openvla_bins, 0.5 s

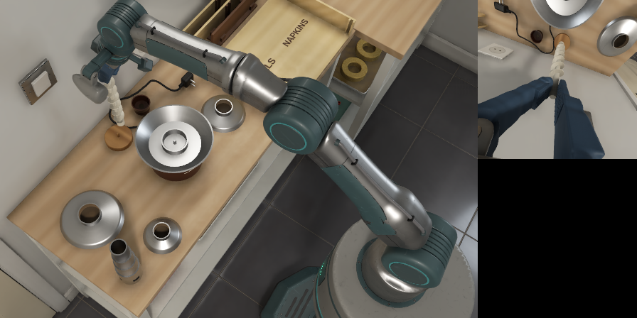R -310 -194 1197, -37 24 89, -51 75 -42, 10. Base. Camera 1329, 6 -46 -89

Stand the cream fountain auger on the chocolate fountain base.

207 140 94 128 131 134 1 128 128 128
